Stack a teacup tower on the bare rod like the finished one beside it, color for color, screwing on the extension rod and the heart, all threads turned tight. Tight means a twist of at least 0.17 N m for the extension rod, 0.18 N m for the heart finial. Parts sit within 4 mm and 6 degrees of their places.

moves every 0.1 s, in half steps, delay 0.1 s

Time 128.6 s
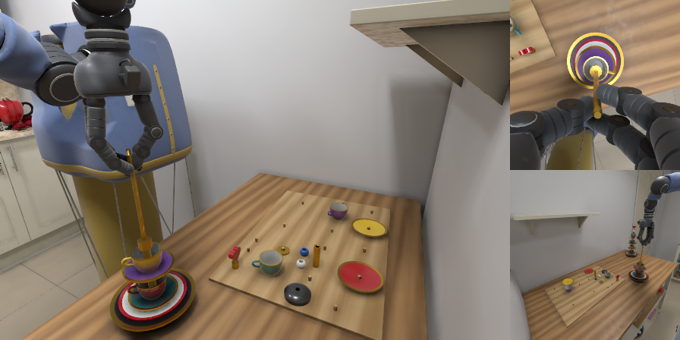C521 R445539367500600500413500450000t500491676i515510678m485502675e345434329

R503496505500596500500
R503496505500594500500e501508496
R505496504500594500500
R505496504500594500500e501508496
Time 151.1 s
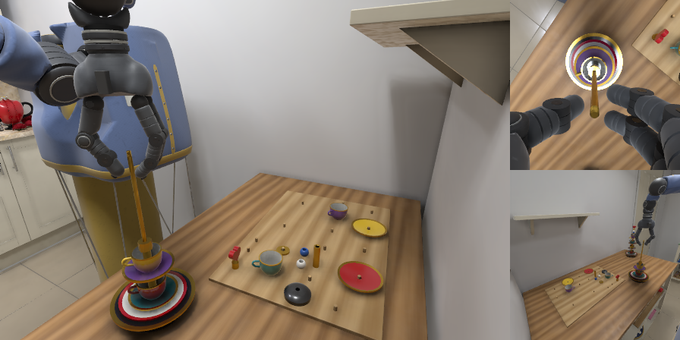C521 R446540364501600501595499530022t500477676i515521678m485521678e345439327

R505498507500404500500
R505496507500404500500e503498502
R504496508500404500500e502496501
R503498510498410499500t500494500i500506500m500506500
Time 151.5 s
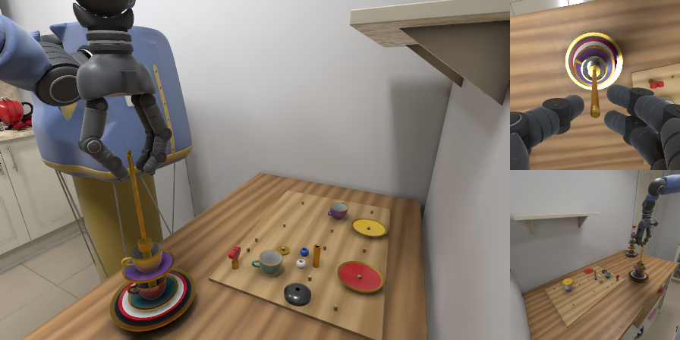C521 R447540364500600501552499586022t500477676i515521678m485521678e346437327

R501506508498430499500t500493500i500507500m500507500
R498514506498446496500e485518493
R496520505499444489500e462532490
R492522504501434483500e440556483
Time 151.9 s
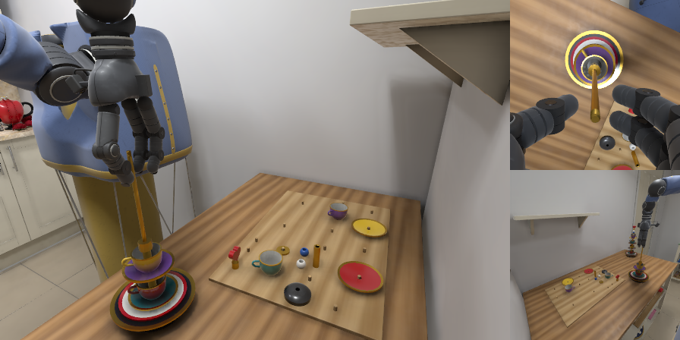C521 R447543365503600501505499600035t500470677i515528678m485528678e344440326

R490524503503430477500e419580477
R492526501505430474500e409600477
R491526498508430473500e411608484
R495528496513428477500e423602488
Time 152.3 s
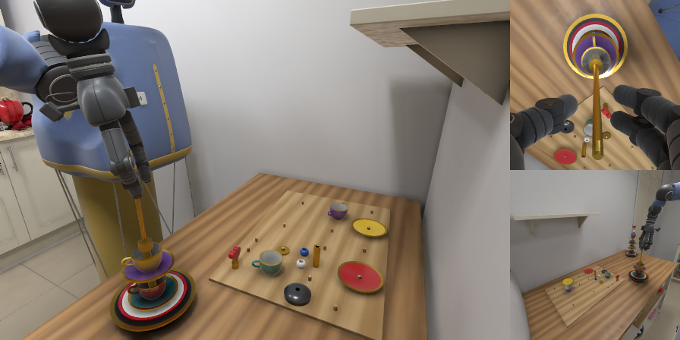C521 R446549365519598511454499589036t500470677i515528678m485528678e327458322

R498528496512426481500e451578492
R501528498511426486500e482544494
R504528501508426493500
R504528501502424497500
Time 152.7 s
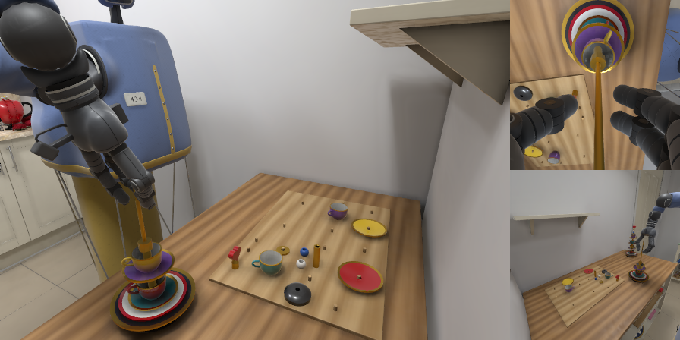C521 R446555364516594530414499551036t500470677i515528678m485528678e324466321

R505528504498424499500e566462493
R502526504498424499500e575452498
R503526505500424500500e584448500
R503528505500424500500e594452503
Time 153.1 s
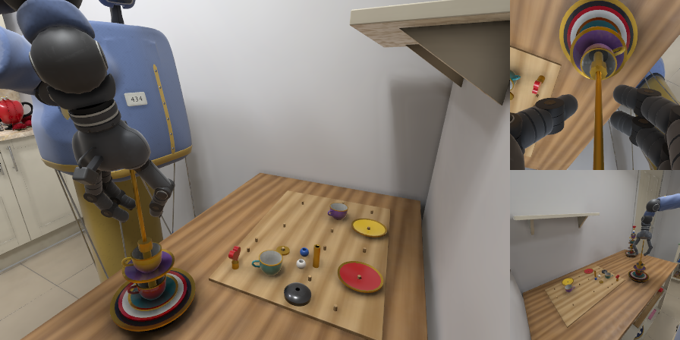C521 R446562365498594535400500496036t500470677i515528678m485528678e341456320

R503528505498424499500e596452507
R503526505498424499500
R502526507498424499500
R501528508500424500500
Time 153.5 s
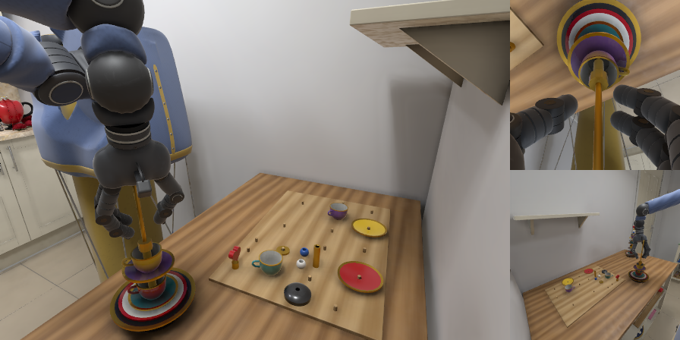C521 R447569365480594528418500442036t500470677i515528678m485528678e363446322

R499528507499424502500e590496505
R501526508498426499500
R499526507498432499500
R498520506498440499500
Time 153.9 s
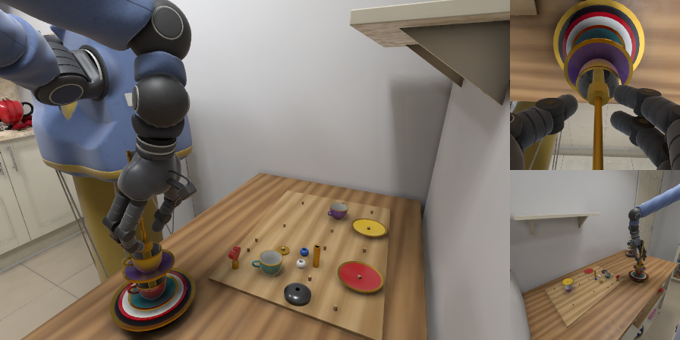C521 R446575366468594514461500408036t500470677i515528678m485528678e381443324

R498514506500452500500
R498510506500466500500t500505500i500494500m500495500e533490510
hold
R500498503498496499500t500505500i500494500m500495500
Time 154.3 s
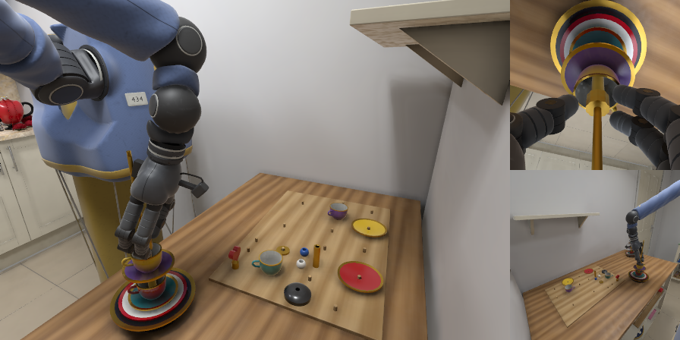C521 R446578366466594505486500401029t500474676i515526679m485525678e388441327

Rt500505500i500494499m500495500
Rt500505500i500493499m500495500
Rt500505500m500495500
Rt500505500i500494500m500495500
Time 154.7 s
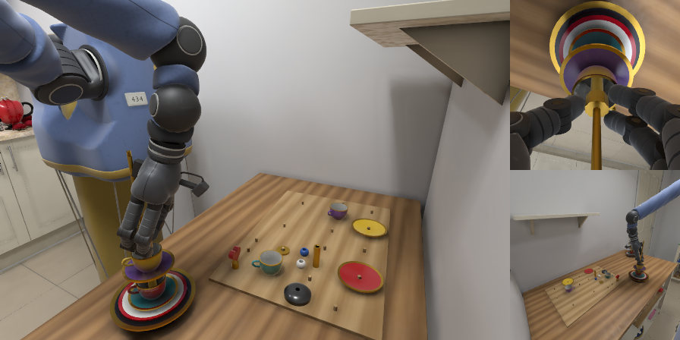C521 R446578366466594504486500401019t500479677i515520678m485520678e388440327

Rt500499500i500495500m500500499
Rt500501500i500499500m500498500
Rt500509496i500494497m500492497
Rt500517493i500489495m500487495
R499498504
Ri500491497m500488496
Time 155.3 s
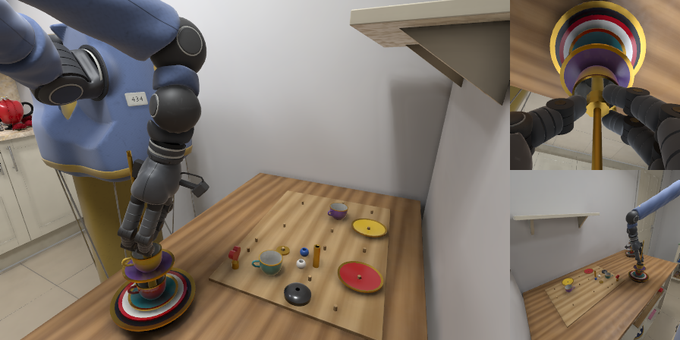C521 R446578366466594505486500401014t500482676i515517677m485519678e388441327

Rt500514495
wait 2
R499498502500512500500
R499498502500524500500
R498498499502536501500
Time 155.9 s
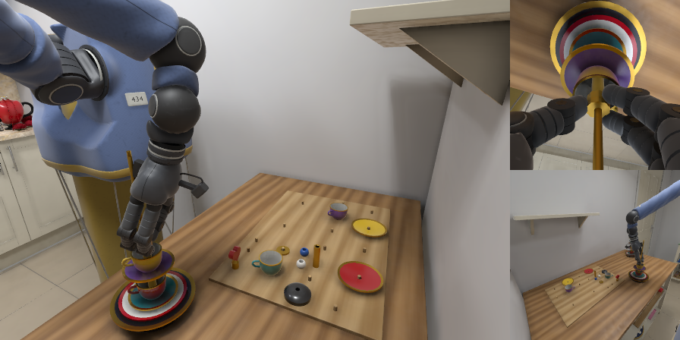C521 R446578366467594507478500403014t500482676i515517677m485519678e386442326

R498498499502544501500
R498496499500548500500t500516493i500489496m500486495
R498496499500550500500t500518492i500488495m500485494e452526483
R498498499500550500500t500520491i500486495m500483494
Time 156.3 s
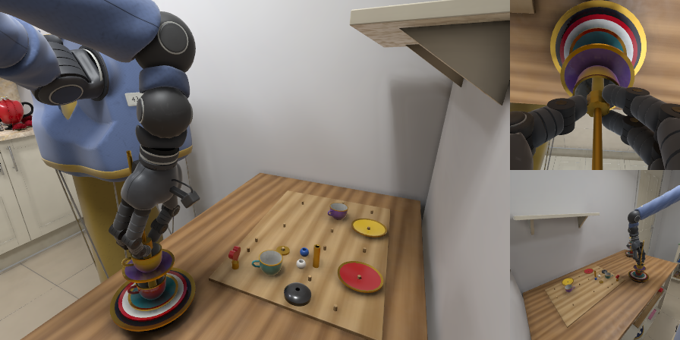C521 R446578366471594519446500416013t500482676i515516677m485518678e377447322

R499496502500550500500
R497496500500550500500
R497496500500550500500m500483493e436552481
R499496502500550500500e433564478
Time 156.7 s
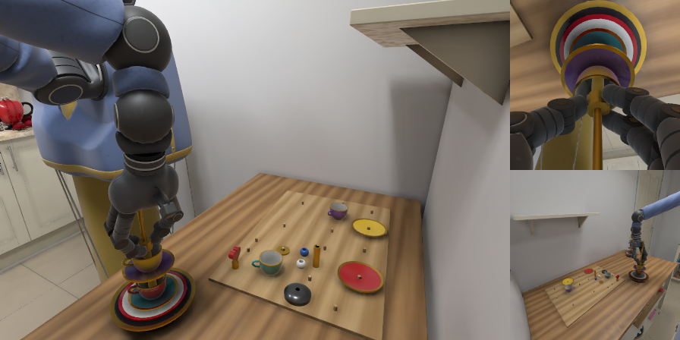C521 R446578365480594528419500441013t500482676i515516677m485518678e365455318

R497496500500550500500
R497496500500550500500
R499496502500550500500
R496496502500550500500
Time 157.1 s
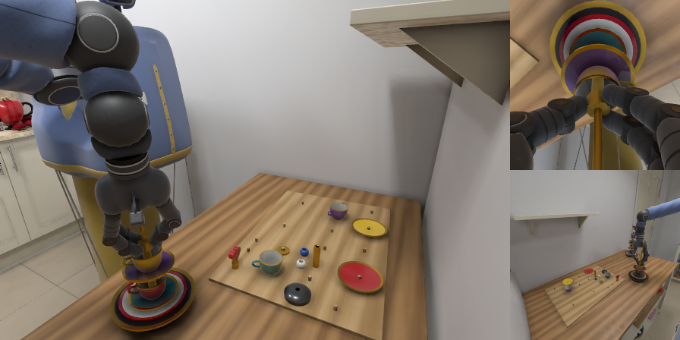C521 R446578365491594533403499475013t500482676i515516677m485518678e351465316

R496496502501550498500
R498496503501550498500e433552498
R498496503500550500500
R498496503500550500500
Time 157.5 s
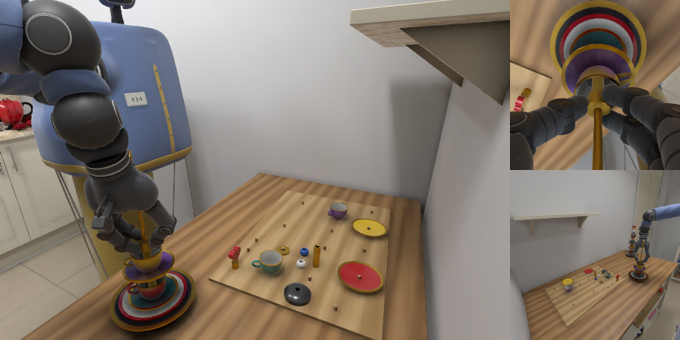C521 R446578364504594534401499512013t500482676i515516677m485518678e338475315

R498496503500552500500
R498496503501550498500
R498496503501550498500
R498496503500548500500
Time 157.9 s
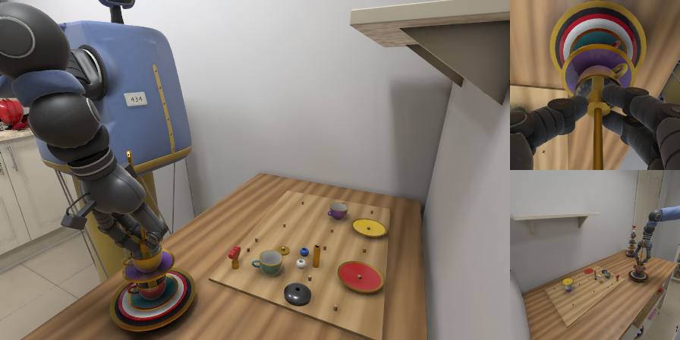C521 R445578364516594530412499548013t500482676i515516677m485518678e327482316

R499496504500546500500
R499496504500538500500
R499496504501528498500
R501496506501516498500
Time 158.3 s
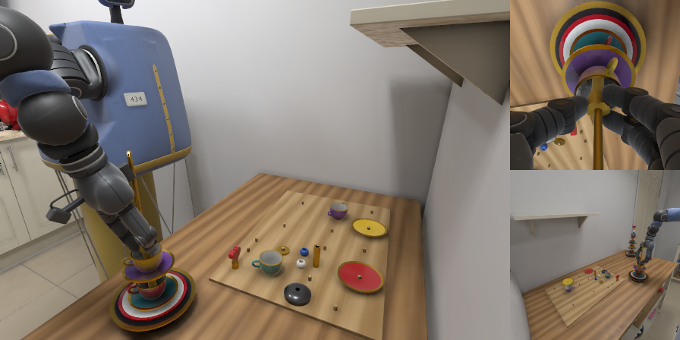C521 R445578364523594525428499570013t500482676i515515677m485519678e321486318

hold
hold
Rt500515493i500491496m500486495
Rt500505498i500497499m500495499
Rt500499500i500501500m500501500
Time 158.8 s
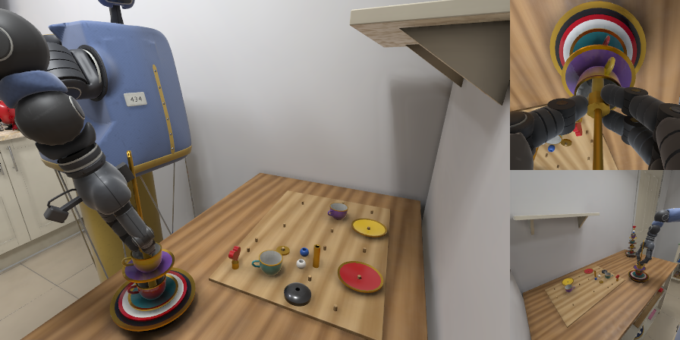C521 R445578364524594525430499571013t500482676i515515677m485519678e320486318

Rt500498500i500502500m500502500
Rt500497500i500504500m500503500
Rt500496500i500505500m500503500
Rt500489500i500513500m500509500
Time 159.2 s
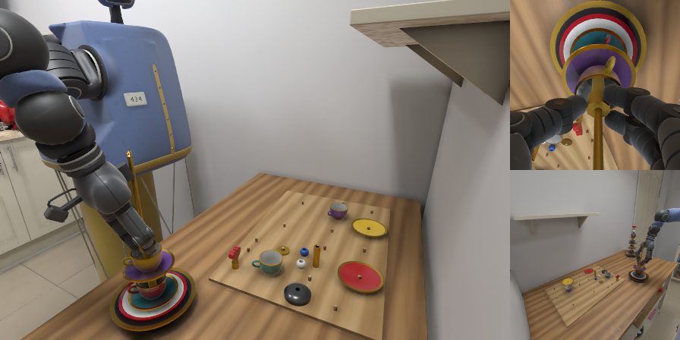C521 R445578364524594525430499572019t500479676i515519678m485522679e320486318

Ri500514500
R499498502
Ri500503500
R499494502
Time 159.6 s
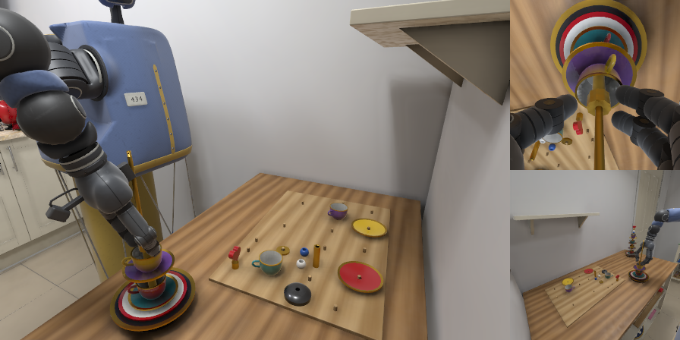C521 R445578364524594525430499572040t500469676i515533678m485530679e320487318

R499474504i500498500
R499450504500504500500
R499424504499512502500e484484505
R499406504500520500500t500495500i500504500m500504499e483482509
